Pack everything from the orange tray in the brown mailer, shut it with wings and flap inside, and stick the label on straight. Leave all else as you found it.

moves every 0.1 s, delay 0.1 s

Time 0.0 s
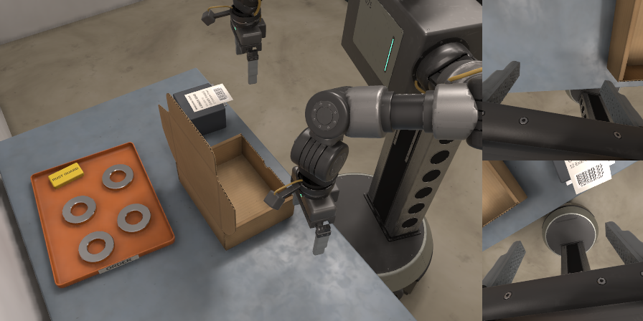C549 R502681484500600500475500597110e532582539 L532698378500600500475500597110e589606364

hold
R500498500 L500498500
R500493500e500493500 L500493500e500493500
R500486500e500486500 L500486500e500486500
R500480501e500479500 L500479501e500479500
R501475501e501476501 L501474501e501476501
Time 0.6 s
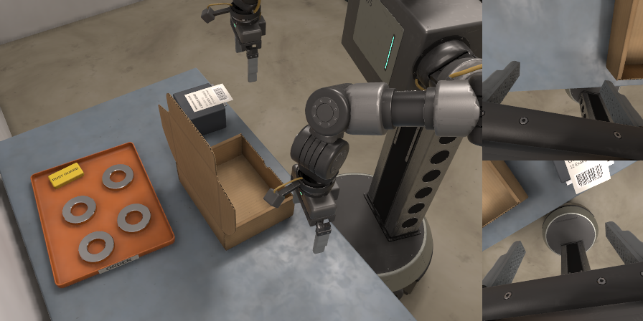C549 R502678484500600500475500597110e532578539 L531694378500600500475500597110e589602364

R500470501e502474502 L500470500e502473501
R500472500e501475501 L500473500e501475501
R500475500e501476500 L500476500e500476500
R500478500e500477499 L500478500e500477500
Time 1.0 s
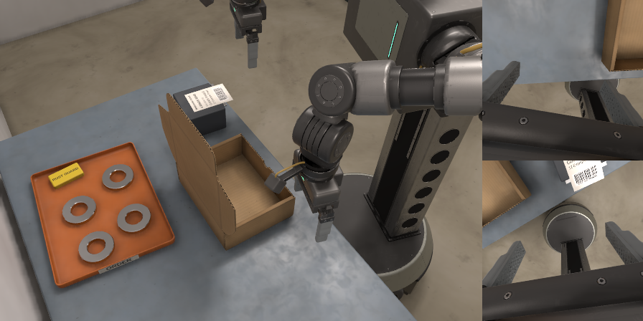C549 R502667484500600500475500597110e532568539 L532683378500600500475500597110e589592364

R500477500e500477500 L500477500e500477500
R500477500e500477500 L500476500e500477500
R500477500e500477500 L500477501e500477500
R500477501e500477500 L500477501e500477500
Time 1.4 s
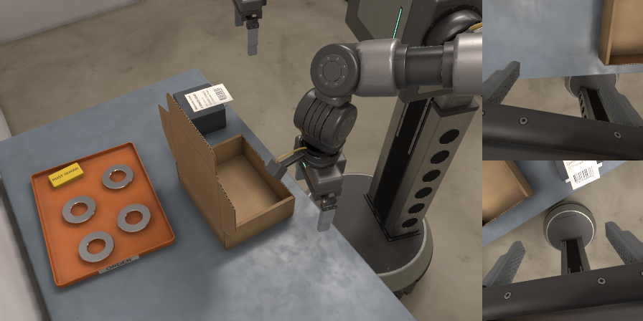C549 R502658484500600500475500597110e532559539 L532675378500600500475500597110e589583364

R500477500e500477500 L500477500e500477500
R500478500e500477500 L500478500e500478500
R500477500e499477500 L500477500e500477500
R500478501e499477500 L500478500e500477500
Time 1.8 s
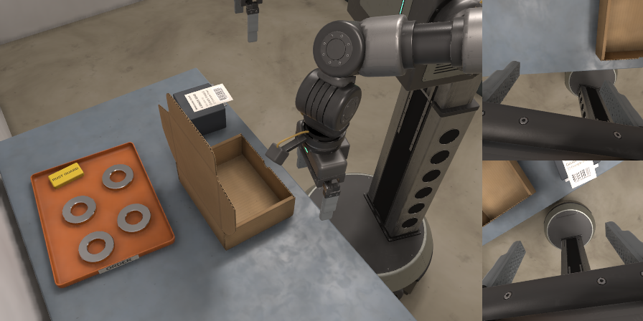C549 R502649484500600500475500597110e532550539 L532666378500600500475500597110e589574364

R500480501e498478500 L500480500e499478499
R500486501e497481498 L500485500e498483498
R501493500
hold
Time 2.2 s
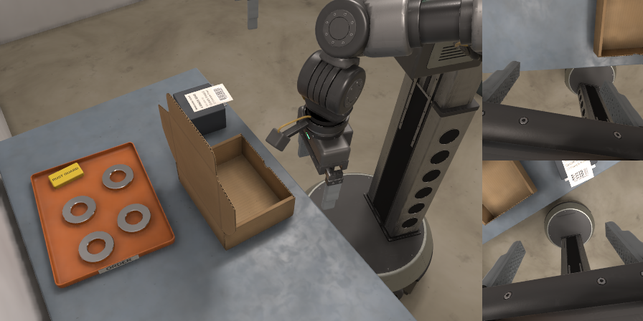C549 R502643484500600500475500597110e532543539 L532659378500600500475500597110e588567364

L500500500
hold
hold
hold
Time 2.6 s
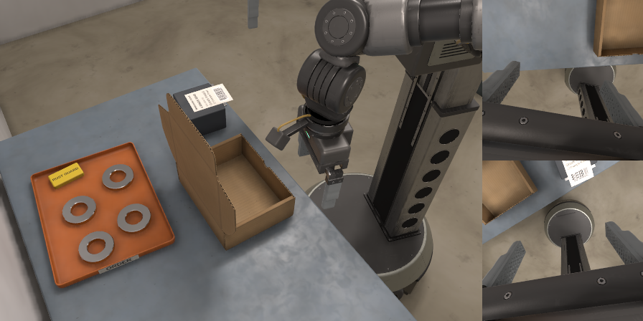C549 R502643484500600500475500597110e532543539 L532659378500600500475500597110e588567364

hold
L501499498
L504499494500499501500
L507498489499498502500
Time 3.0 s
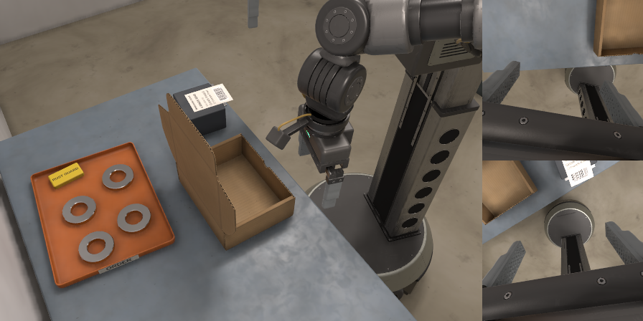C549 R502642484500600500475500597110e532543539 L532659377500600500475500597110e590568363

R500499500 L510498484499497502500e516499496
L513497479498496502500e520498496
L516497476499496503500e525500494
L519499474499496503500e530504491
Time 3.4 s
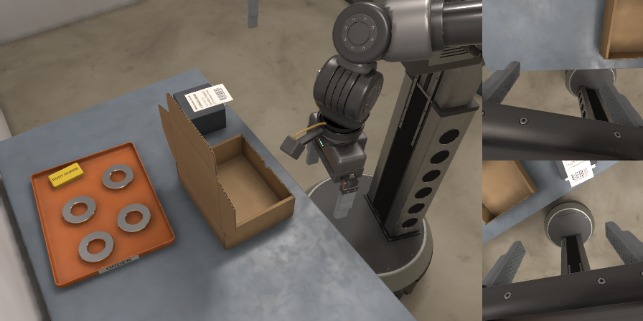C549 R502642484500600500475500597110e532543539 L537658370497600498470501595110e597568361

L522501472499495504500e533507490
L525504471499495504500e536510489
L528507473500495504500e539514488
L529511475501495504500e539518488
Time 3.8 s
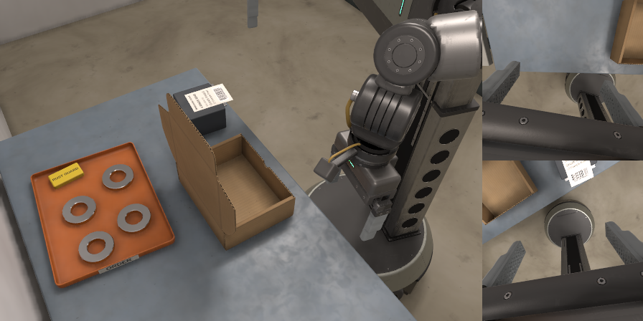C549 R502642484500600500475500597110e532543539 L546659359491600497464499593110e611571357

L529516479501496504500e539523488
L528521483502497504500e538528488
L526526489503498503500e535533488
L522531495504500503500e531538488
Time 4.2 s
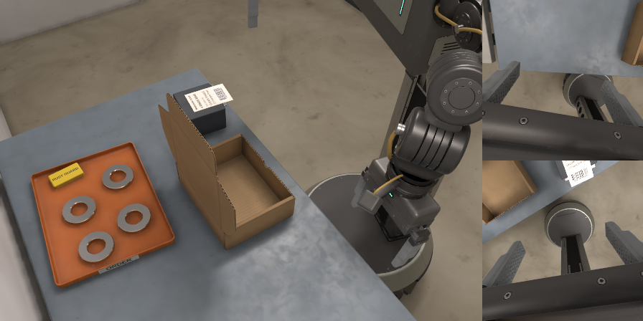C549 R502642484500600500475500597110e532543539 L557667353486599500460494592110e627582352

L517535502505502504500e526542489
L511537509505504504500e520545489
L505538517506506503500e513547489
L499538523505508503500e505548490
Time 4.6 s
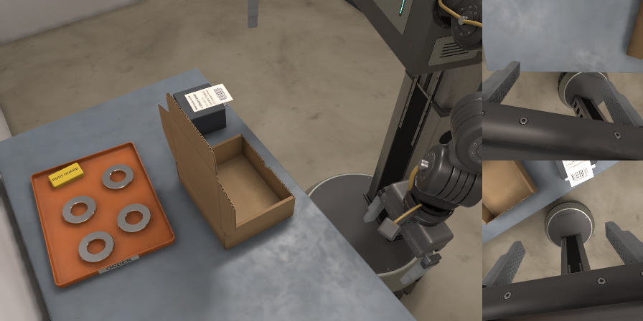C549 R502642484500600500475500597110e532543539 L562681355481598508465486593110e635599348

L493537528505511503500e498547491
L487534532504513504500e489545493
L483531536504515504500e482543494
L479527538503516504500e478541495
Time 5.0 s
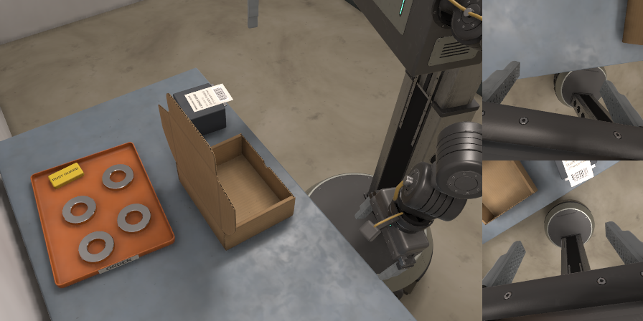C549 R502642484500600500475500597110e532543539 L558695367478596517482479596110e632617345

Re499500500 L477523539501518504500e471535496
L476518539500519504500e467527497
L474513539498521505500e461524499
L475510538497521504500e458518500
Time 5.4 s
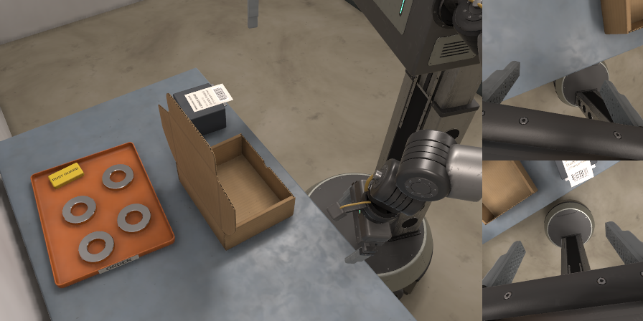C549 R502642484500600500475500597110e532543539 L548702381478595523507478597110e619629344

L479507533496519504500e463511501
L480504529495519504500e462505502
L482502525494518504500e464502503
L484500520494516503500e466500504
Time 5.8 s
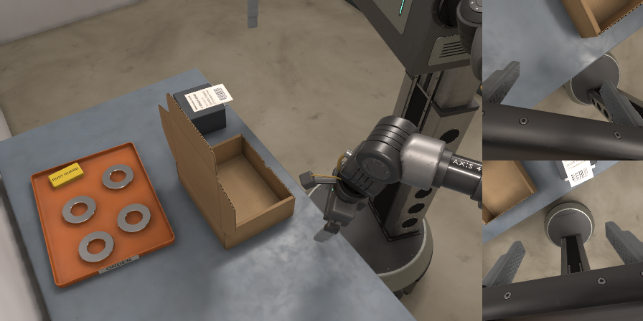C549 R502642484500600500475500597110e532543539 L540704393479595522533485593110e605632344

L486499517494515503500e470497504
L487498514494514503500e473494504
L489497511494512503500e476491504
L491497508494510502500e480491503
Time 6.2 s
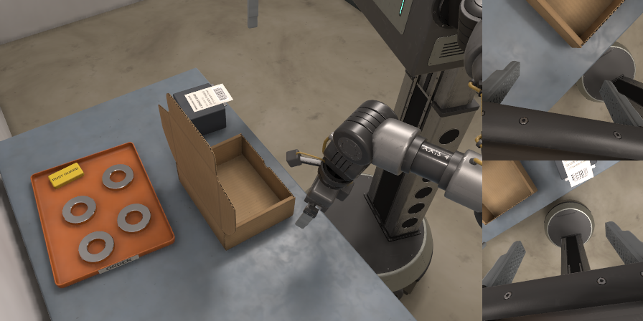C549 R502642484500600500475500597110e532543539 L535704398479596519550494586110e594630346

L493497506495508502500e484493503
L495498504496506501500e487495503
L497499502498504501500
hold
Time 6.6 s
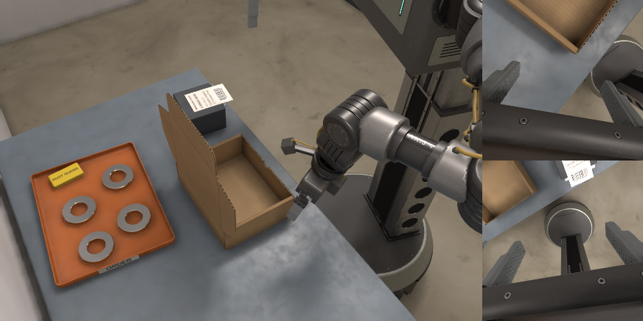C549 R502642484500600500475500597110e532543539 L533703400479597515558500582110e589628347

hold
hold
L500499501 B503500502
B511500508
B524500517
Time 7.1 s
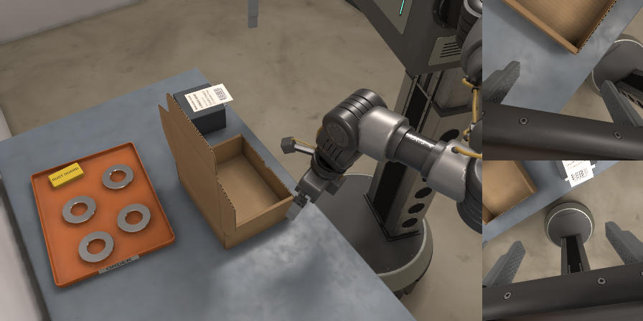C549 R501642484500600500474500597110e530543538 L532703400479596515558500582110e588628346

B537501526
R495502497 L496503497 B549501534
L497503497 B558502539
B563502542
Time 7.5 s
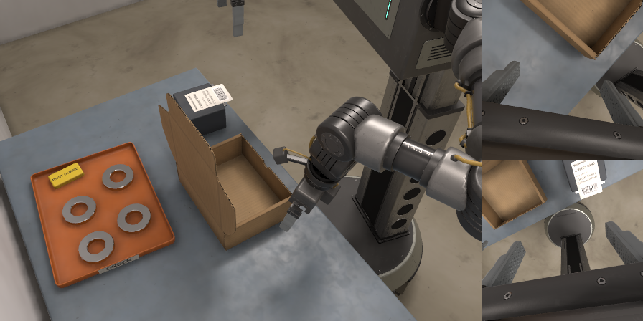C549 R488642470500600500467500594110e509543525 L525703389477596514551500586110e585628339

B565503545
B564503543
B558502539
B551502533
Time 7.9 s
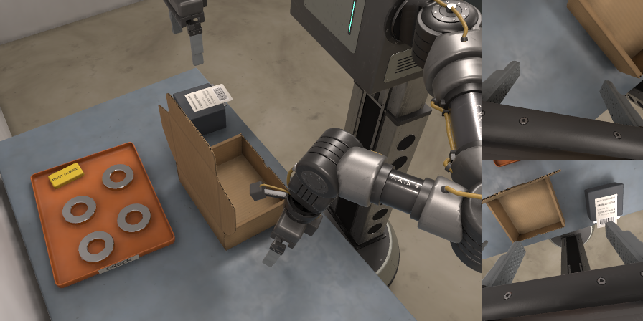C549 R467642446500600500455500589110e483543503 L515703370476597511540500592110e581628329

B541501528
B529501519
R503499503 L501498502 B514500509
L502497503499500500500
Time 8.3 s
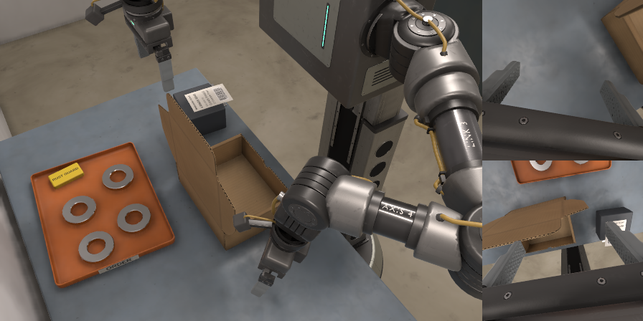C549 R457643430501600500449500586110e471543492 L510703358476597509533499594110e579628323

hold
hold
hold
hold
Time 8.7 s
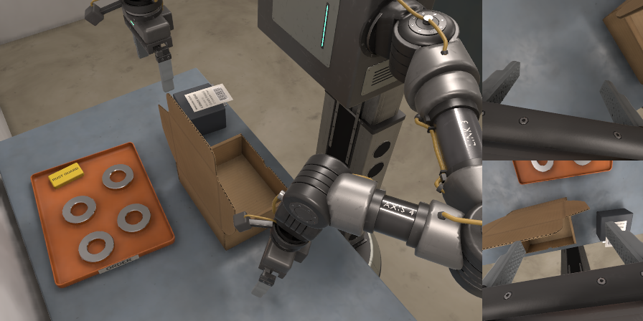C549 R458642432500600500449500586110e471543492 L511702359475597508533500594110e579628323

hold
hold
hold
hold
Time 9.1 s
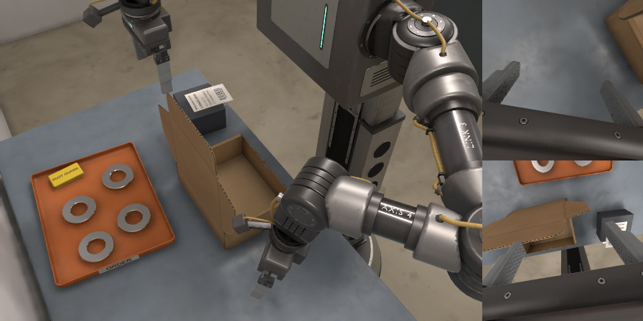C549 R457642431500600500449500586110e471543492 L510703359476597509533500594110e579628323

hold
R491511505500511501500
R484521510500522502496e477513502
R479529515501530503500e465520503
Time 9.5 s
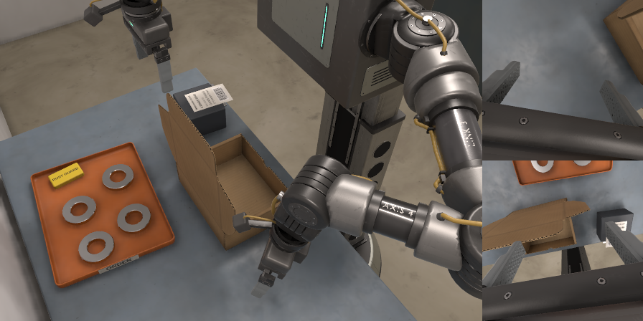C549 R456645432499600500456500590110e467545492 L511703359476597509533500594110e579628323

R477529516501532504494e462524503
R477530517501532504500e462526504
R478530516500532504500e464528504
R479530515500532504500e468528503
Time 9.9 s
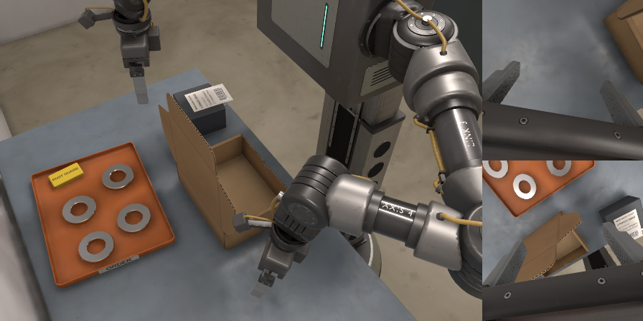C549 R447656438495600502497498600104e453555493 L510703359476597508533500594110e579628323

R478529515501532504496e469530502
R478529516501532504500e473530501
R478530517502532504500
R478530517502531503500e478529501
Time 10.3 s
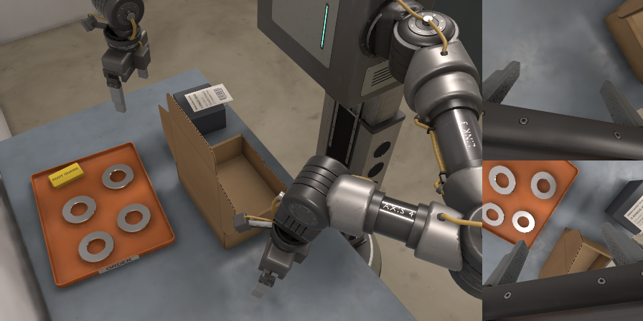C549 R439667444492599506539498592100e442566494 L510703359476597508533500594110e579628323

R479529516502531503500e476532502
R479529516502532503500
R479530517503532503497
R479530517503531502500e482532503
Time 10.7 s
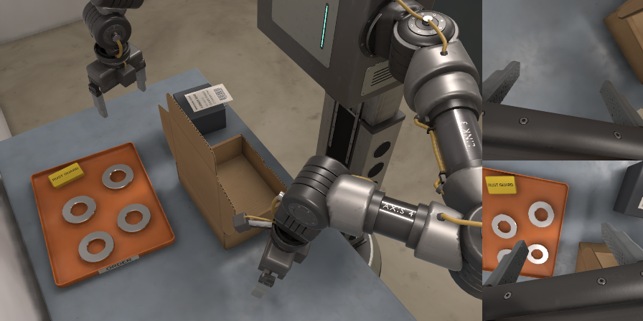C549 R430679450492599512574497567100e434578494 L510703359476597508533500594110e579628323

R480529516503531502500e481536505
R480529516503532502500
R480529516503532502500
R481529515504532501500
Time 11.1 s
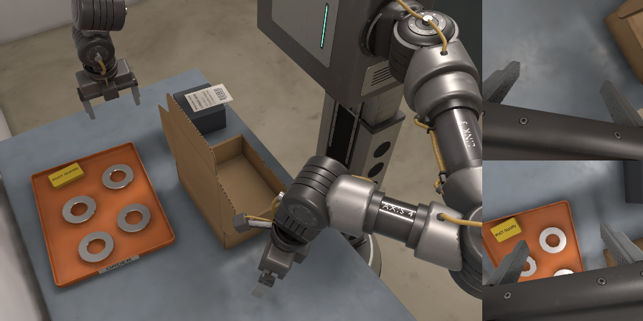C549 R422690456497598519595497530097e427591495 L510703359476597508533500594110e579628323

R482528512504531501500
R484526507504531500500
R486525504503532500500
R489523499503532500500
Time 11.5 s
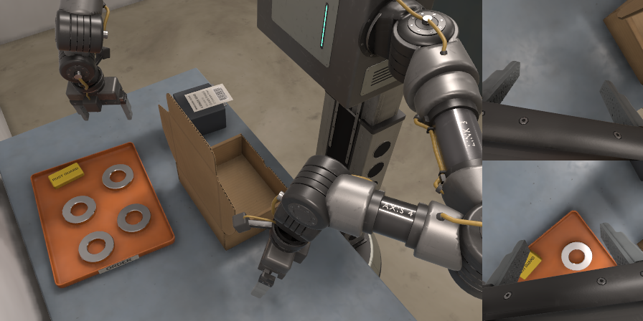C549 R415701460506597524599497488097e425603494 L510703359476597508533500594110e579628323

R491521494503531500500e502524486
R493518488503531500500
R494516484503532499500
R496514479503532499500
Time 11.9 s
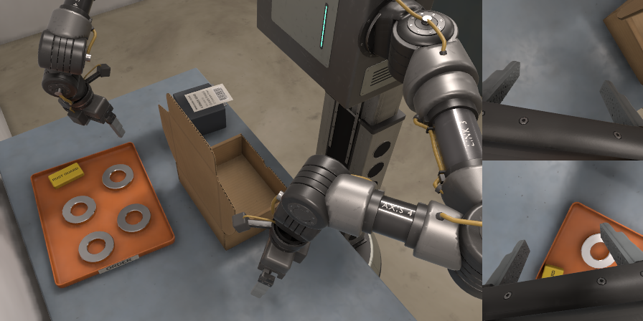C549 R412709457517596523585498447097e426613488 L510703359476597508533500594110e579628323

R498514475503531498500
R501512470503531498500
R503511466503531498500e524526461
R504508463502531498500e525523466
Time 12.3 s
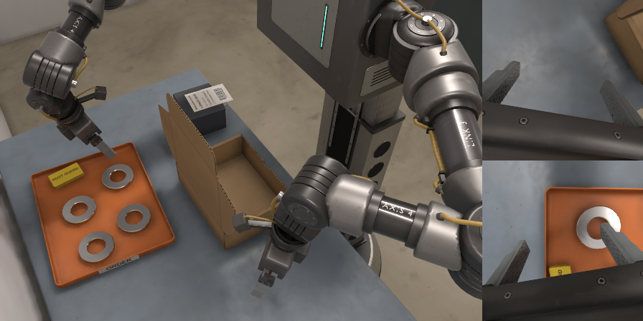C549 R412714447528594517555499417097e433624475 L510703359476597508533500594110e579628323

R503506465502527498500e521518473
R502503477501518499500e513513484
R500501491
hold
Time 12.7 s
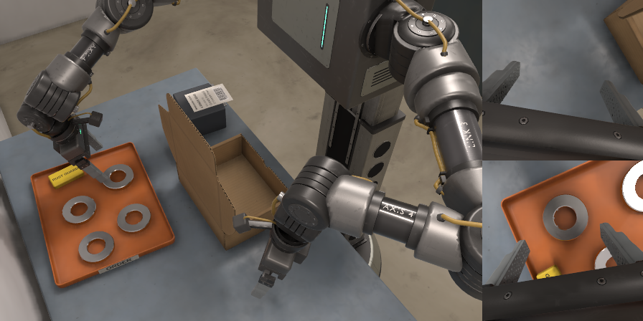C549 R413716436535593510527501404097e440630468 L510703359476597509533500594110e579628323

hold
hold
R507512502
R513524503
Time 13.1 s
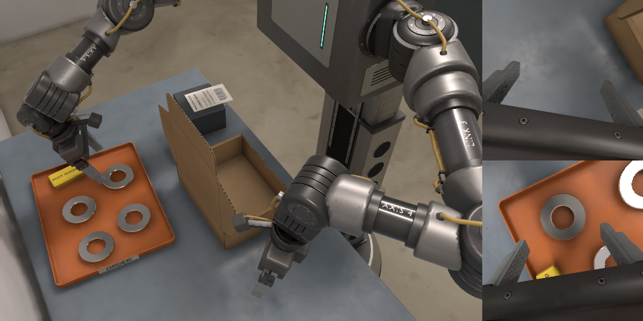C549 R413716436535593510527500404097e439630468 L510703359476597508533500594110e579628323

R516530504
R512527504
R510523503
R508520502500500500472
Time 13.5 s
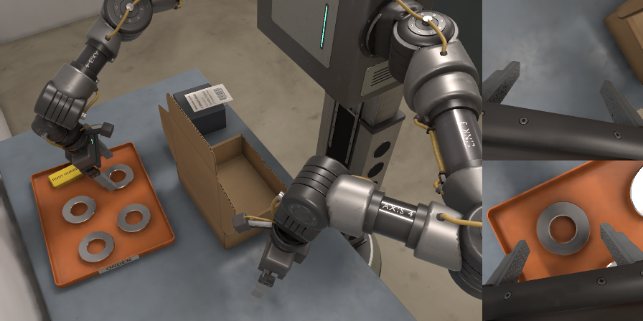C549 R418727437535593510527500404097e438636471 L510703359476597508533500594110e579628323

R505511501
R502505501
hold
hold
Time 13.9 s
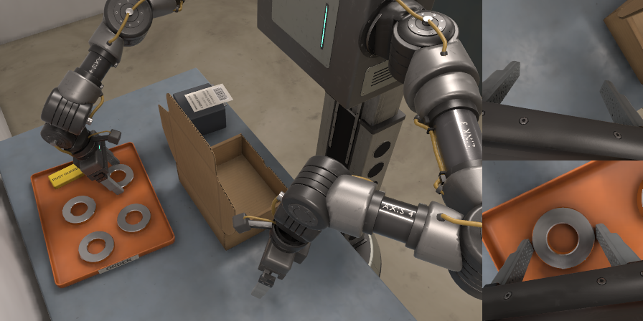C549 R420731437535593510527500404080e438638471 L510703359476597509533500594110e579628323

hold
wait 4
R500498501 L498500499500501500496
R501484502 L487504490500503500500
R504468504500502500500 L475508481500506501491
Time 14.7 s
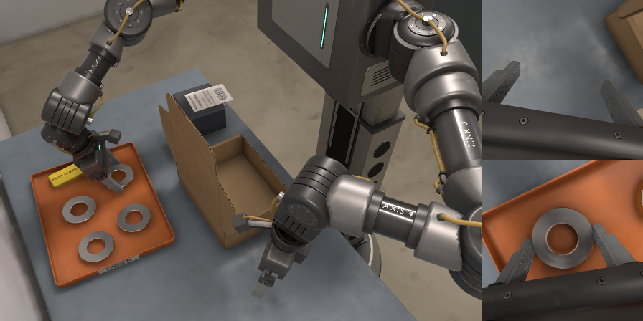C549 R420731438535593510527500404080e437636472 L510703359476597509534500594110e578628323

R513461510500507500500 L464512478501509501500
R524463518500512499500 L459513480501511502497
R533470525500517499500 L454513489501512502500
R538477530499520499500e471491574 L450511500500513502500
